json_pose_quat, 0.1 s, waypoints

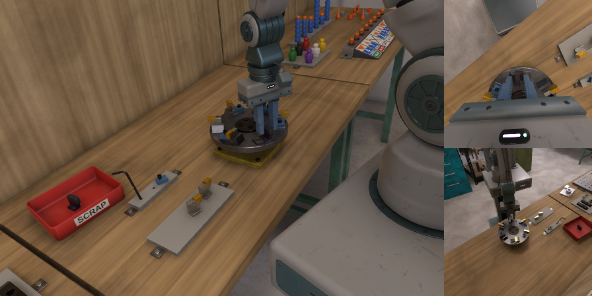R 441 -72 106, -1 0 -100, 27 96 0, 24. Base. Camera -51 444 525, 66 -51 -55, -66 -75 -10
{"arm": {"position": [0.441, -0.072, 0.106], "rotation": [0.006, -0.134, -0.991, -0.002], "gripper": 0.024}, "base": [0.000, 0.000, 0.000]}

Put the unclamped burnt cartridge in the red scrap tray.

{"arm": {"position": [0.441, -0.072, 0.104]}, "base": [0.000, 0.000, 0.001]}
